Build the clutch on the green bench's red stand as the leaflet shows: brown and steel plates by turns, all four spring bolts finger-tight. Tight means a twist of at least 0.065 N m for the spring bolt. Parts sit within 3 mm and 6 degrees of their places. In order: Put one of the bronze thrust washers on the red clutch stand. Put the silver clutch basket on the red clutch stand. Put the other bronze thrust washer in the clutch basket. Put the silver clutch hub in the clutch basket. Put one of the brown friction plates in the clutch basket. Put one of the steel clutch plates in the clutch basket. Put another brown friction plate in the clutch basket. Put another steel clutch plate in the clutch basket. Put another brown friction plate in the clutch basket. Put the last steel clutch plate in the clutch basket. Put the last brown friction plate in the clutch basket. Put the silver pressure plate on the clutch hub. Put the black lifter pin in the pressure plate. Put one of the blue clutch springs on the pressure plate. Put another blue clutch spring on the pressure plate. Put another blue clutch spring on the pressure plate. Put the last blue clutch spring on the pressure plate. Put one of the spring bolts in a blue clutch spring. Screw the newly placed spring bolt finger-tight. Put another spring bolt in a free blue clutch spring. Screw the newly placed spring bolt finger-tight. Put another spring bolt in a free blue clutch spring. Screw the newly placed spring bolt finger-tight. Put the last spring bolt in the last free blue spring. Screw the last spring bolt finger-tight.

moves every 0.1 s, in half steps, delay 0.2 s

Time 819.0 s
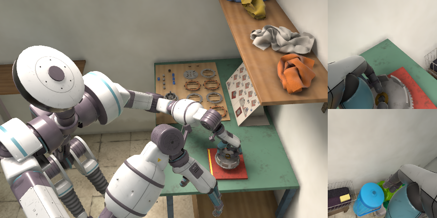C544 R520721378501600500575499434119t521486652i530630654m506630655e425723328 L570818488494599486400494505011t524466634i527423635m509445581e470798576

hold
hold
Li501504499
Lt500499499i500502499
Lt500501500i499500500
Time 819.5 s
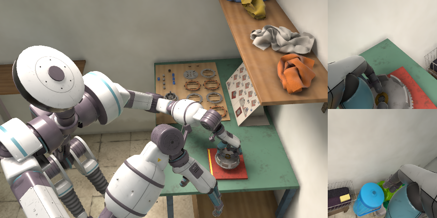C544 R520721378501600500575499434119t521486652i530630654m506630655e425723328 L570818488494599486400494505011t524466634i527423635m509445581e470798576

Li500499500
hold
Lt500502500i500498500
Lt500503500i500497500
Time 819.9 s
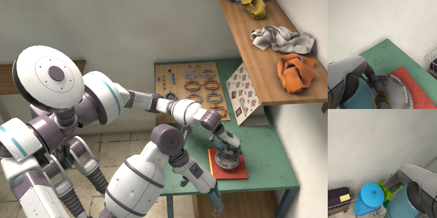C544 R520721378501600500575499434119t521486652i530630654m506630655e425723328 L570818488494599486400494505012t524466634i526423636m509445581e470798576

Lt500505501i499496500
Lt500505501
Lt500505500
Li500497500
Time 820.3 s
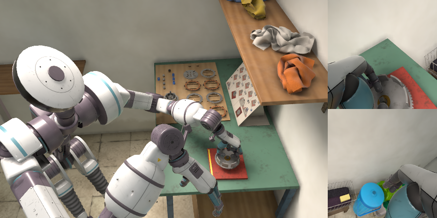C544 R520721378501600500575499434119t521486652i530630654m506630655e425723328 L570818488494599486400494505015t524468633i526421635m509445581e470798576

L500498500
L500492500
L502480501t500499500i500497500m500500512
L501466503t500495500
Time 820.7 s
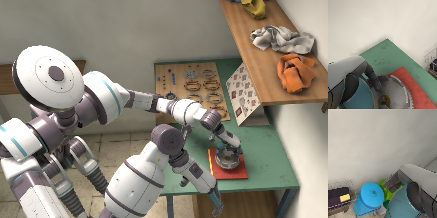C544 R520721378501600500575499434119t521486652i530630654m506630655e425723328 L570817488493599486400494505020t524472633i526419635m509445581e470798576

L501456519m500500510
L501454537t500499499i500502499m500500502
L501468537t500501500i499500500m500500501
L500486518t500501500
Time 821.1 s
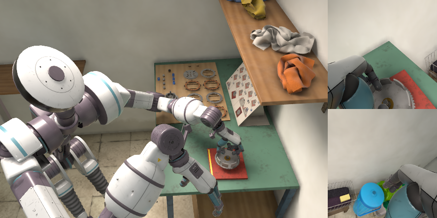C544 R520721378501600500575499434119t521486652i530630654m506630655e425723328 L570812490494599486400495505018t524469633i526416635m509446592e471796577

L500498504t500498500i500501500m500500499
Lt500496499i500503499m500501496
hold
Lt500499502i500499503m500501499
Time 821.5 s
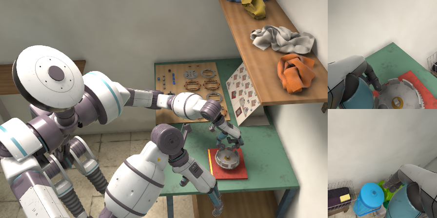C544 R520721378501600500575499434119t521486652i530630654m506630655e425723328 L570807494494599486400495505017t524469633i525416635m509446593e471795579

Lt501508512i500486515m499499518
Lt501527520i502468520m498479548
Lt500539517i506459514m499440560
Lt497537508i507471505m501428544
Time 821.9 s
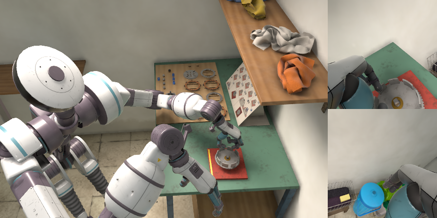C544 R520721378501600500575499434119t521486652i530630654m506630655e425723328 L570807494494599486400494505016t524468636i525414640m509447593e471795579

Lt498522500i506487500m502444517
Lt498509499
Lt499504499i501496499m501491500
hold
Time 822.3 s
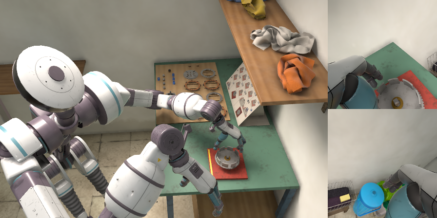C544 R520721378501600500575499434119t521486652i530630654m506630655e425723328 L570807494494599486400494505113t523510653i532374655m508378655e471795579

Lt499499500i500501500m500501500
L496500507t500496501i500507501m500506500
L491500518t500492502i500510501m500509500
L481500533t500492501i500510500m500510500
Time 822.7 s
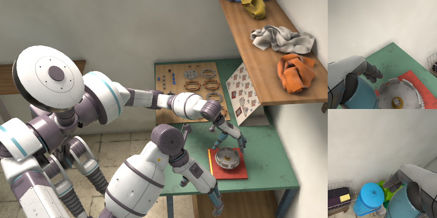C544 R520721378501600500575499434119t521486652i530630654m506630655e425723328 L570807494494599486400494505119t522513652i533371654m509370655e471795579

L471502550i500504500m500504500
L459502569503498499500t499496500i500504500m500504500
L452502583t500497500m500504500
L445502591503498499500t500496500
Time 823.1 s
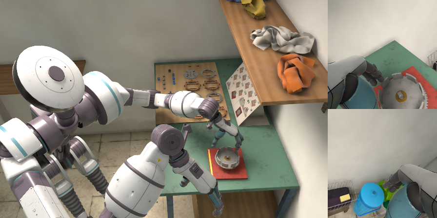C544 R520721378501600500575499434119t521486652i530630654m506630655e425723328 L566808502494599486400495505102t522504654i533383655m509380655e461796584

L443504596503498499500t500499500i501499500m500499500
L442504598504498500500t500498500i500501500m500501500
L444504597504498500500t500500499i501500500
L444506597504498500500t500499500m500501500
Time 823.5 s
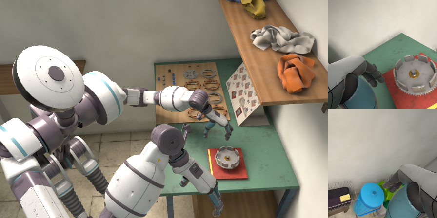C544 R520721378501600500575499434119t521486652i530630654m506630655e425723328 L556808518495599488400496504096t522500654i533385655m509384655e445797588

L443506596504498500500t500501500i500499500
L443506596504498500500t500499500
L443506596505496498500i499500500m500501500
L443506596505496498500
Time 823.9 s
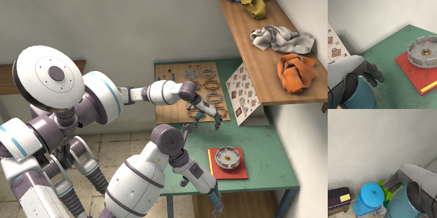C544 R520721378501600500575499434119t521486652i530630654m506630655e425723328 L543809541497599490400497502096t522500653i534385655m509384655e420796592

L443506596506498501500
L443506596504498500500
L443506596504498500500
L443506596504496500500
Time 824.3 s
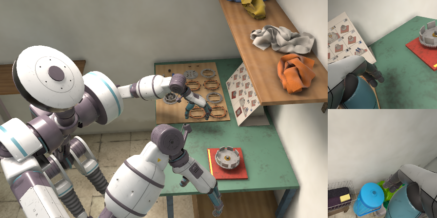C544 R520721378501600500575499434119t521486652i530630654m506630655e425723328 L533810558498600493400498500094t522499653i533385655m509385655e405794593

L444506595504496500500
L443506596505498498500
L443506596505498498500
L443506596
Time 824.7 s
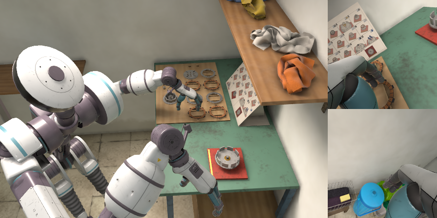C544 R520721378501600500575499434119t521486652i530630654m506630655e425723328 L522811578499600496400498498094t522499653i533385655m509385655e388790592

L444506595503498499500
L448506590503498499500
L453504581503498499500e461486488
L457504573
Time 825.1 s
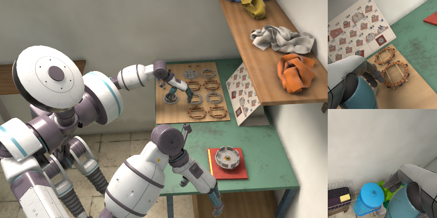C544 R520721378501600500575499434119t521486652i530630654m506630655e425723328 L510812598500600499400500497094t522499653i533385655m509385655e374784590

L463504562
L470504552
L476502542
L482502529
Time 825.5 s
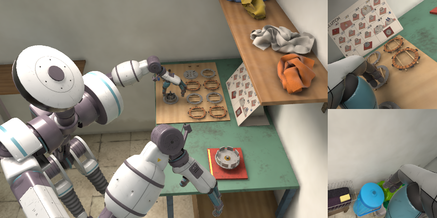C544 R520721378501600500575499434119t521486652i530630654m506630655e425723328 L501813613500600500400500496094t522499653i533385655m509385655e367781589

L488500519
L494500511
hold
hold
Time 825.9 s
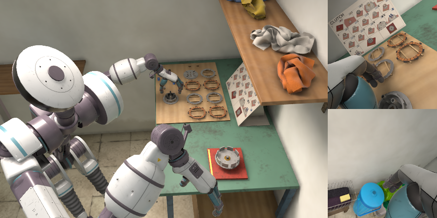C544 R520721378501600500575499434119t521486652i530630654m506630655e425723328 L498814620500600500400500496094t522499653i533385655m509385655e365779589

hold
hold
L498508499
L497516501
L497526501
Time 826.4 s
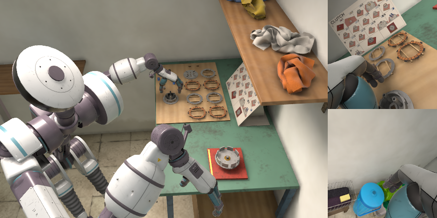C544 R520721378501600500575499434119t521486652i530630654m506630655e425723328 L497814620500600500400500496094t522499653i533385655m509385655e365779589

L499532502501500498500
L500536500
L498536499
L500530500
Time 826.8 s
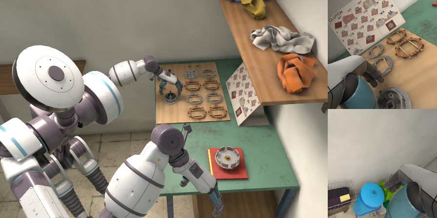C544 R520721378501600500575499434119t521486652i530630654m506630655e425723328 L497819620501600500400501496094t522499653i533385655m509385655e365781587

L500524500
L500516500
L500510500
L500504500
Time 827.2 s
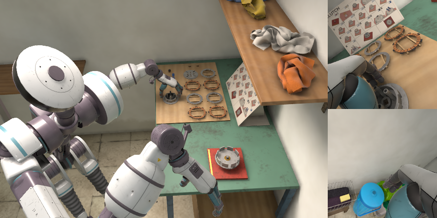C544 R520721378501600500575499434119t521486652i530630654m506630655e425723328 L497825620501600500400501496094t522499653i533385655m509385655e365783585

hold
Lt500498500m500501500
Lt500494500i501504500m500505500
Lt500491500i501507500m500508500
Lt500489500i500510500m500511500
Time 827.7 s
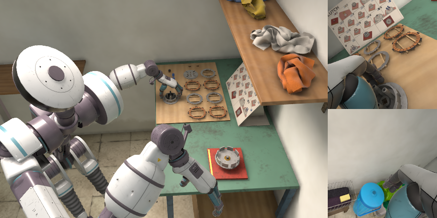C544 R520721378501600500575499434119t521486652i530630654m506630655e425723328 L497826620501600500400501496092t522498653i533385655m509385655e365784585

Lt500489500i500511500m500511500
Lt499501500i500509500m500501500
Lt500495500i500499500m500501499
Lt500487500i499501500m500504499
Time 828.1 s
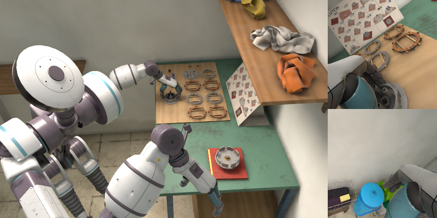C544 R520721378501600500575499434119t521486652i530630654m506630655e425723328 L497826620501600500400501496074t522490653i534395655m509395655e364784585

Lt501480499i499503500m500507499
Lt501483499i499506500
Lt501483499i499510500m501510499
L500498500m501511498e502506496
L500494500
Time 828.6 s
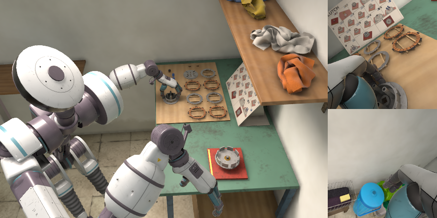C544 R520721378501600500575499434119t521486652i530630654m506630655e425723328 L497826620501600500400501496072t522486653i534393655m508395654e364784585

L500484500t501483498
L500470500
L500454500
L500442500
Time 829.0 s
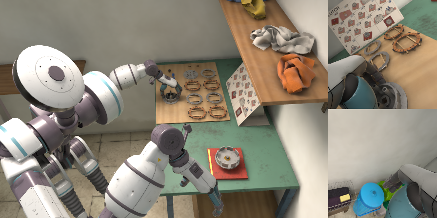C544 R520721378501600500575499434119t521486652i530630654m506630655e425723328 L497825620501600500400501496071t522487654i535395655m508395654e365784584

L500456500
hold
L502498501498500499500
hold
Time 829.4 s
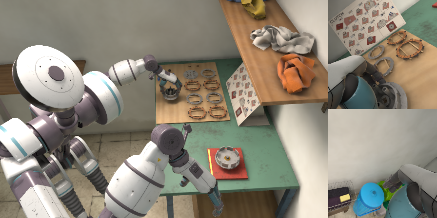C544 R520721378501600500575499434119t521486652i530630654m506630655e425723328 L497816620501600501400501496071t522487653i535395655m508395654e364780588

L500498500
L499498497
L504496488
L512496477
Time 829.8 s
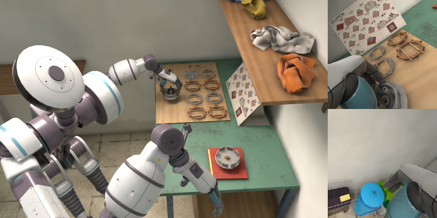C544 R520721378501600500575499434119t521486652i530630654m506630655e425723328 L497815621501600500400501496071t522487653i535395655m508395654e364780588

L524494458
L533492441
L544490421e529522501
L550488409
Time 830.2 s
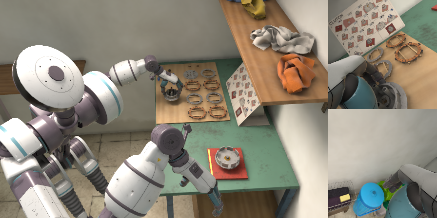C544 R520721378501600500575499434119t521486652i530630654m506630655e425723328 L499815616501600500400501496071t522487653i535395655m508395654e365781588

L555486400i497508499m501510499
L556486398500502500500
L556488398
L557486401e566530508
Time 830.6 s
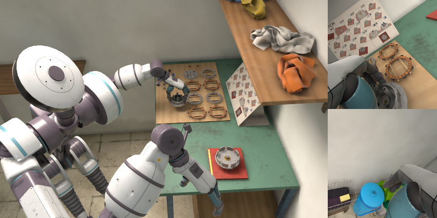C544 R520721378501600500575499434119t521486652i530630654m506630655e425723328 L509813598501600500400501496071t522487653i535395655m508395654e372785589

L555486400
L556486398498502499500
L557486396
L556486398
